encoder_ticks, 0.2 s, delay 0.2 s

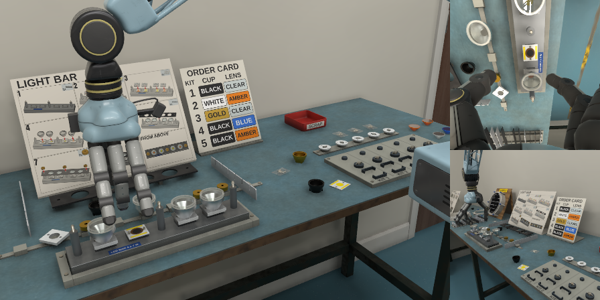R joints -25 57 52 88 -49 60 -92, 464 631 934, -1 1 -100, -100 -4 1, 86, tips 0 -62 176, 30 125 157, 0 47 177, -30 125 157. Torso joints 523. Base. Camera -289 663 1308, 88 -28 -39, -32 -95 -4
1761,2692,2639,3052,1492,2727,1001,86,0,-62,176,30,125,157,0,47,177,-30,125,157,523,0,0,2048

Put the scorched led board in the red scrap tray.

1778,2693,2639,3103,1467,2693,962,62,0,-48,175,30,124,158,0,35,162,-30,125,157,523,0,0,2048
